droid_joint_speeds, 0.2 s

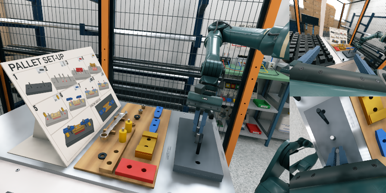R joints 32 95 -59 137 -110 50 7, 312 -309 56, 25 21 -94, 64 -77 0, 10. L joints 18 35 22 103 -66 89 -47, 439 278 287, 31 -95 -7, -95 -31 3, 110. Torso joints 475. Base. Camera 751 78 376, -46 -81 -37, -88 46 8

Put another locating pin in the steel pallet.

[-0.01, -0.01, -0.01, -0.01, -0.02, -0.01, 0.00, 0.94, 0.00, 0.00, 0.00, 0.00, 0.00, 0.00, 0.00, 0.00, 0.000, 0.000, 0.000, 0.00]
